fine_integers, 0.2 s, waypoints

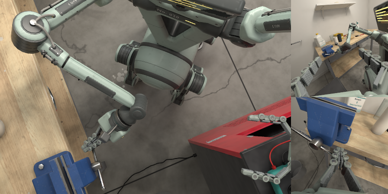R 607 -110 911, 71 -45 -53, -54 -84 -1, 0. L 427 278 1148, 22 -96 -14, -97 -22 -1, 116. Camera 484 44 1824, -11 -4 -99, -38 93 0
60717,-10986,91123,24366,-7212,13470,0,42652,27809,114829,14883,-11944,12980,11598

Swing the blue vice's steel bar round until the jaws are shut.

62942,-8783,86623,25238,-6577,12922,25,42738,27854,114785,14886,-11932,12972,11600
